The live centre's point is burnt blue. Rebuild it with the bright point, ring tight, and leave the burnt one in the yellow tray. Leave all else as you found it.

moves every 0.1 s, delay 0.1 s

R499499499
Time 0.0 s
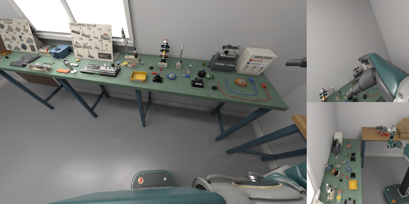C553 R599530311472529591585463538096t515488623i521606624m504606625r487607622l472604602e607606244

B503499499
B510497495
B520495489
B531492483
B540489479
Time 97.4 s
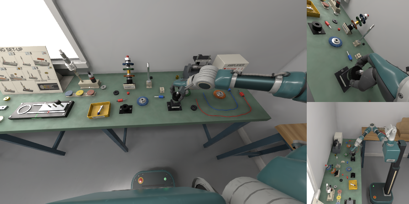C553 R534612346498600500458499591043t518516625i524574626m506575625r490543556l478542551e612543280

R504503498500553498500t499535490i497478494e479510530
R504502498499556498500e469501538
R504502497499557498500e464499540
R504502497500557498500t497536489e457495540
R504502497500558498500e458498536
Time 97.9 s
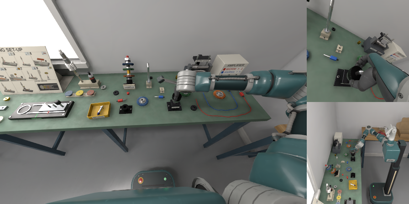C553 R535613346498600501548500588043t519515625i524573626m506574625r490543556l478542551e597544297

R503501496499558498500e456496532
R503501496499557498500e458488526
R502501496499557498500t498536490i498482495m500483494e457478521
R502500496499547498500t498518497i499492498m500492498e466481514
R501500496499531499500t501501500i500501500m500501500e480488507
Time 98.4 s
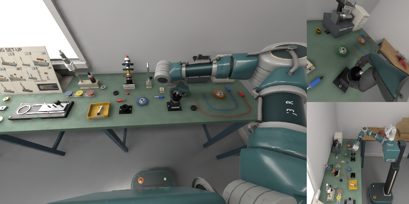C553 R535613346499600501600501507043t518514625i524571625m506573625r490543556l478542551e577537309

R501500496499515499500t501500500i500502500e489492503
Rt501500500i500503500m500502500e493491501
R500500498500497499500t500501500i500503500m500503500
R500500499500491500500t500499500i500504500m500504500
R500500499500477500500t498496500i500509500m500509500r500499504l500500502
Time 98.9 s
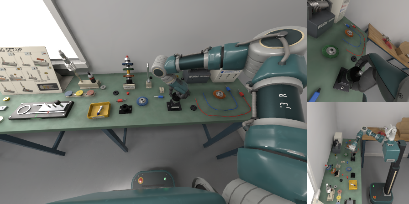C553 R535613346500600500600500491051t520510625i524575625m506576625r490543556l478542551e575534309

R500500499499460500500t496496500m500508500l500499504
R499500498499448500500t494498500i500506500r500497504l501498506
R499500498500444500500t497502500r500499505l501499504
R499499499500444500500r500499505l500500503
R498500499499444500500r500500504l500500502
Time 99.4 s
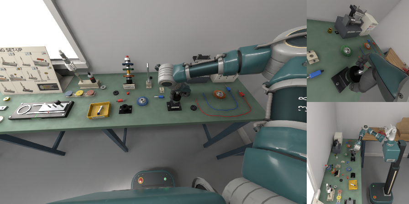C553 R535613346500600500577500564062t515507625i524584625m506584625r490540562l479540557e588532301

R497500499499444501500e548513464
R498501498499443501500t500501500r500500501
R500500499500446501500l500499501
R499499499500451501500
R499499499500455501500
